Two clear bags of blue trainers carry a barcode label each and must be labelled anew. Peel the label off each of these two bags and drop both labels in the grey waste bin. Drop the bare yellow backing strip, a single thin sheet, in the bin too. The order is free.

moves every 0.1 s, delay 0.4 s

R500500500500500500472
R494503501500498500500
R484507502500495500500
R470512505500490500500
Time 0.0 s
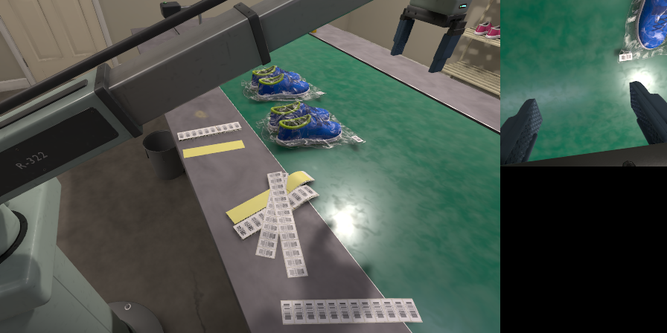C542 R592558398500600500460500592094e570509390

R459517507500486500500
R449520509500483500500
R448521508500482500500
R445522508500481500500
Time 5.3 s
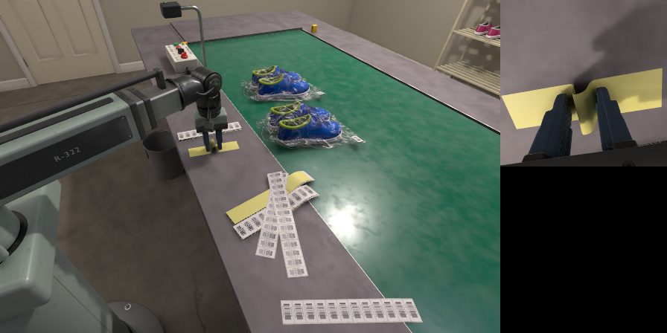C542 R473639423500600500404500473029e455582405

R500502500500500500495
hold
hold
hold
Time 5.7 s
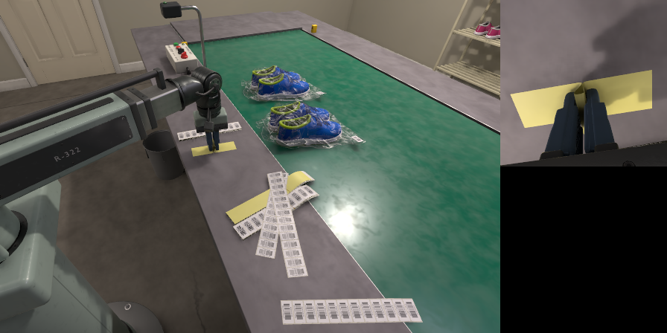C542 R473639423500600500404500473009e455582405

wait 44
R500497500
R500489500
R500477500
R500467500
R499463500
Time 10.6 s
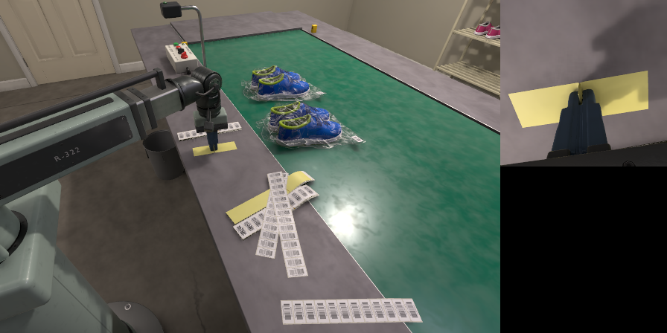C542 R472639423500600500404500473002e455582405

R496462502
R491464504
R484468507
R481474508
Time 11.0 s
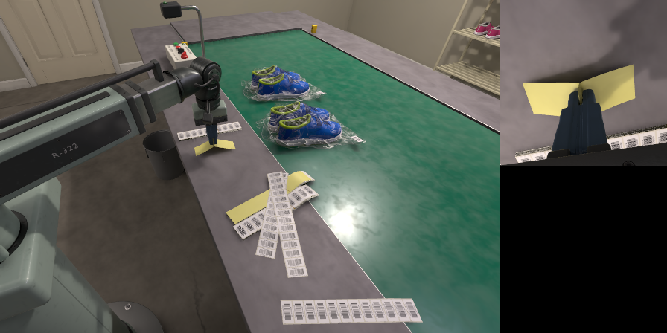C542 R472631423500600500404500473002e455575405

R481481509
R487489506
hold
hold
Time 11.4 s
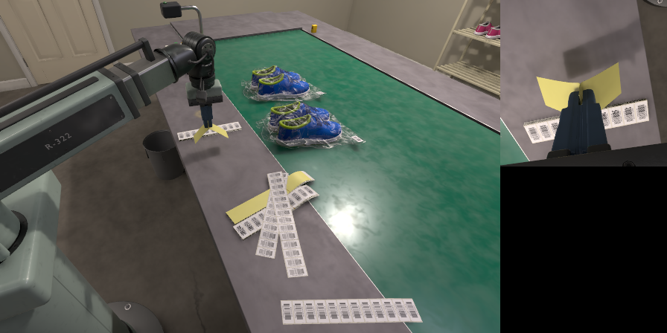C542 R469616425500600500404500473002e452563407

hold
hold
hold
R489500505
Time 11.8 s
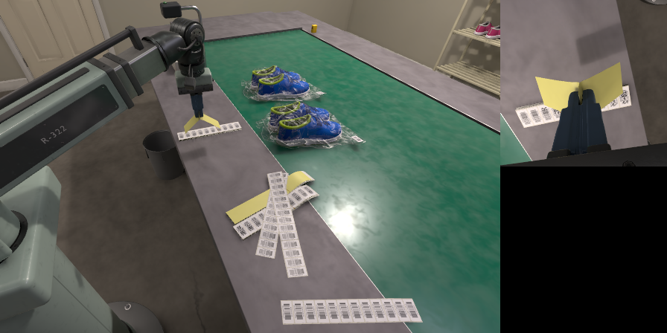C542 R463610427500600500404500473002e447558409

R476500511
R461501517500499500500
R453501521
R446501525
R445501525
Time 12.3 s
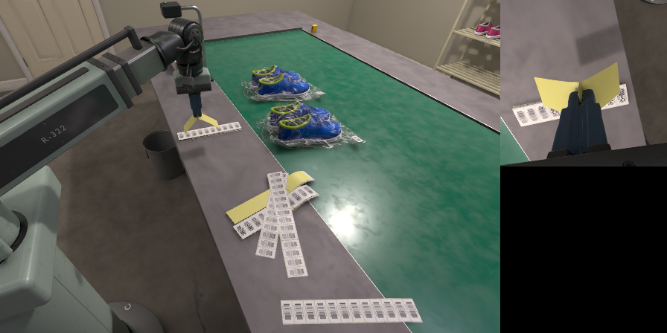C542 R460610429500600500404500473002e446558409

R444501525
R442500526
R443500526
R444501526500499501500
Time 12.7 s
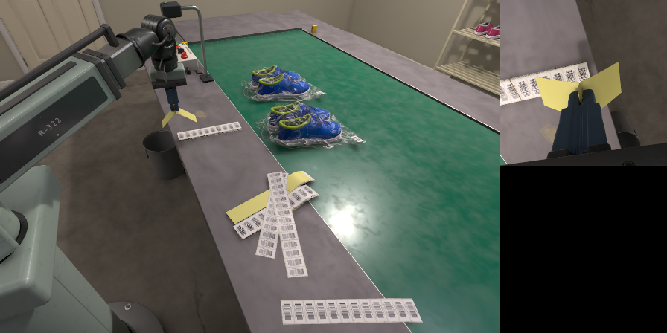C542 R441611438500600500404500472002e430559416

R443502526
R443503527
R447506528501500500500
R447510531
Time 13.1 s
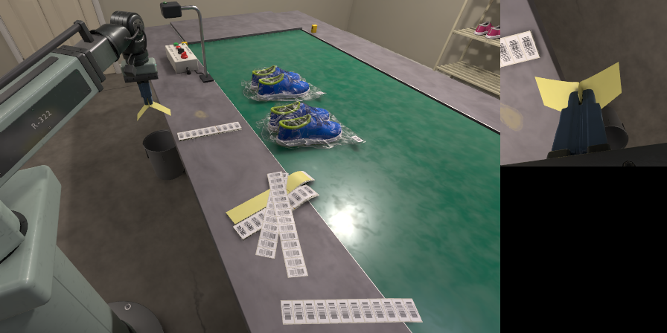C542 R418611448501600500404500472002e411559424

R450516533501499500500
R455522535502499501500
R460528538502500501500
R465532538502500500500
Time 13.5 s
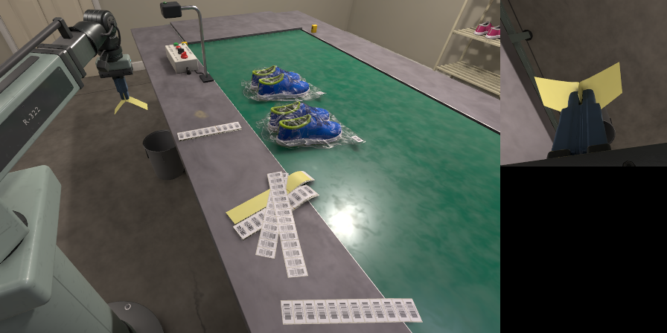C542 R395613459501600500404501471002e392560434

R470538540503500499500
R477541538503500500500
R483545538503500500500
R487548538503500499500
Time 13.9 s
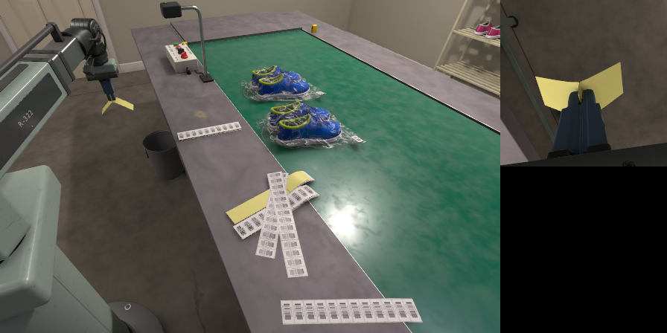C542 R377623474501600502404501471002e377567446

R491548536504500499500
R492548536
R492549536503501500500
R492550537503501499500
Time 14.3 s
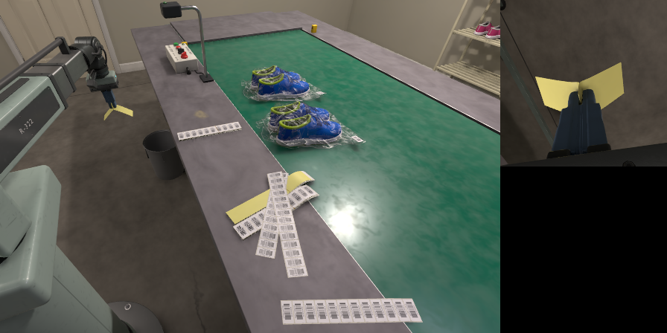C542 R367641490502600505404504471002e368581460

R492548536504500499500
R492549537504500499500
R493548536503500499500
R492549536503500499500
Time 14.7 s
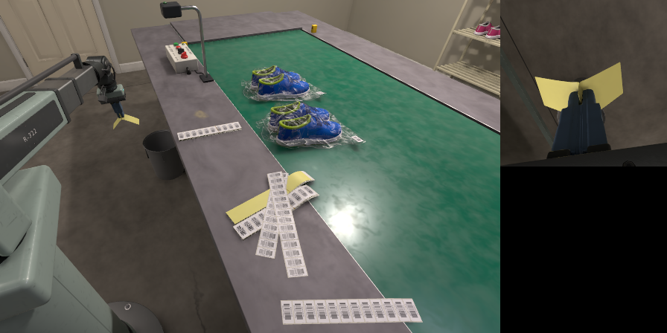C542 R364661505503599510404506472002e364599473

R492548536503500499500
R492548537503501499500
R493547538503501499500
R494548540504500499500
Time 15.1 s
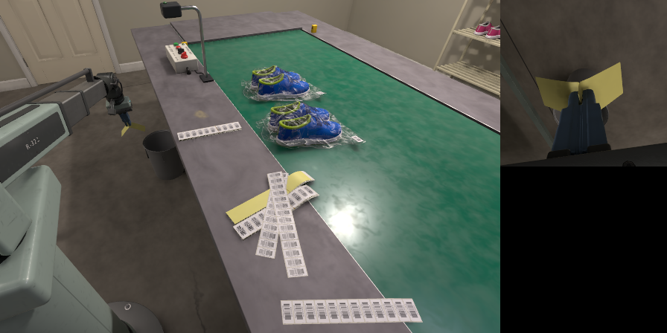C542 R361682520505599514404509472002e360617486

R494545541504500499500
R494544543504500499500
R495542545504500499500
R497539547504500499500
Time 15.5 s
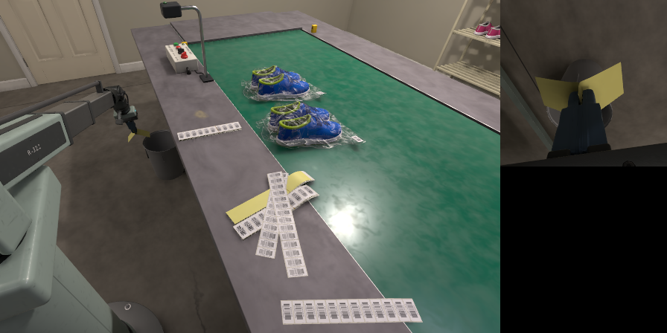C542 R358702536507598518404511473002e356636500

R497537549505501499500
R498534550505501499500
R499532553505500498500
R500532555505500498500
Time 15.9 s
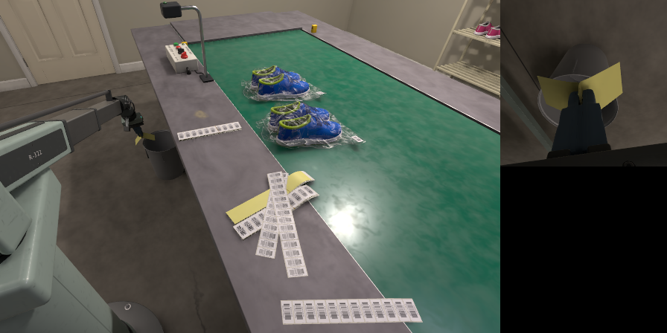C542 R356720554508597524404514474002e353654515

R500533552505501499500
R500535550505501499500
R500540542504500499500
R500544535
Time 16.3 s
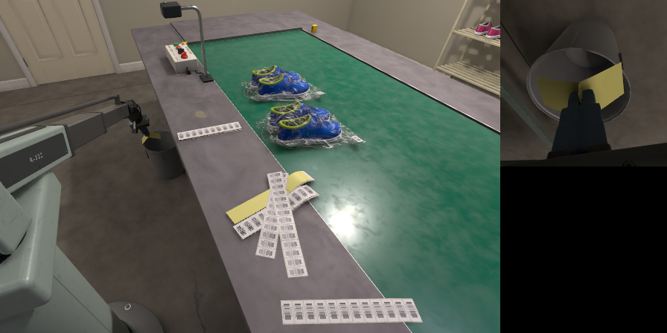C542 R355732573510595529405518476002e352668533

R501540523501500499500
R500531515
R499516506
hold
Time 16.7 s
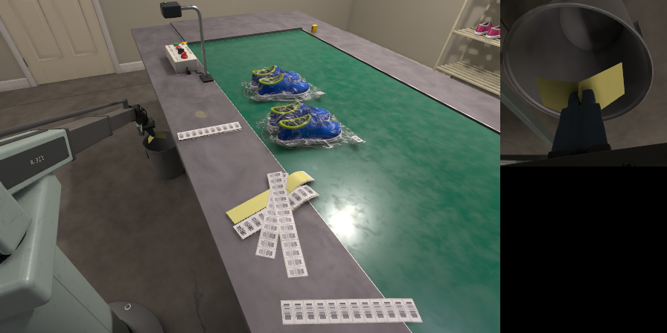C542 R355750595512593536405521478002e350684550

R500500499
hold
hold
hold
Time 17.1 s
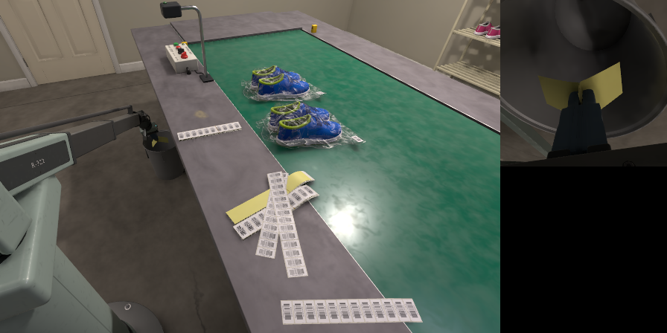C542 R355761601513592536405522478002e350697557

hold
hold
R500500500500500500532
hold
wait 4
